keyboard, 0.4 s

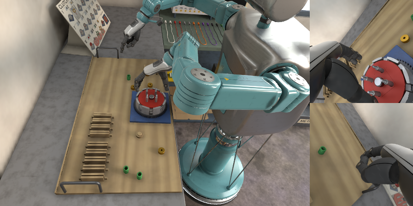R -67 582 944, 0 100 -1, -89 0 -46, 0, tips 33 78 95, 29 110 122, 5 40 64. L 35 572 636, 1 99 -12, 100 -1 4, 96, tips 15 12 123, 23 -106 124, 6 -106 125. Base. Camera 1552, 6 72 69, 100 -8 0

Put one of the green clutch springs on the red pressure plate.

L> a2 s7 q1 thumb 0 -7 1 index 1 5 1 middle 0 3 0
